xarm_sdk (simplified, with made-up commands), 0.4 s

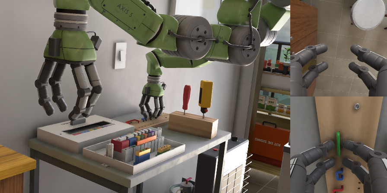R 620 -246 872, 0 0 -100, -100 1 0, 13, tips 19 -15 147, 18 14 147, -18 13 147, -18 -14 147. L 207 643 1125, 0 0 -100, -99 -11 0, 39, tips 18 28 146, 18 -27 146, -18 -27 146, -18 28 147. Base. Camera -324 1145 1313, 57 -80 -21, -80 -59 8
right.set_servo_cartesian([620.1, -245.5, 872.4, 179.8, 0.0, -90.5])
right.set_gripper_position(87)
right.move_thumb(18.7, -14.5, 146.9)
right.move_index(18.4, 14.4, 146.8)
right.move_middle(-18.4, 13.4, 147.0)
right.move_ring(-18.4, -14.2, 146.6)
left.set_servo_cartesian([206.9, 643.4, 1124.7, 179.9, -0.3, -83.6])
left.set_gripper_position(260)
left.move_thumb(18.4, 27.6, 146.4)
left.move_index(18.4, -27.0, 146.4)
left.move_middle(-18.4, -27.0, 146.4)
left.move_ring(-18.4, 27.5, 146.6)
base.move(0.0, 0.0, 0.0)

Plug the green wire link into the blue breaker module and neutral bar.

right.set_servo_cartesian([619.9, -245.4, 872.6, 179.8, -0.1, -90.5])
right.set_gripper_position(0)
right.move_thumb(18.7, -6.8, 146.8)
right.move_index(18.4, 6.6, 146.8)
right.move_middle(-18.4, 4.8, 147.0)
right.move_ring(-18.4, -6.9, 146.7)
left.set_servo_cartesian([207.0, 643.4, 1124.8, 179.9, -0.3, -83.6])
left.set_gripper_position(259)
left.move_thumb(18.4, 27.7, 146.4)
left.move_index(18.4, -26.6, 146.3)
left.move_middle(-18.4, -26.6, 146.3)
left.move_ring(-18.4, 27.6, 146.5)
base.move(0.0, -0.2, 0.0)
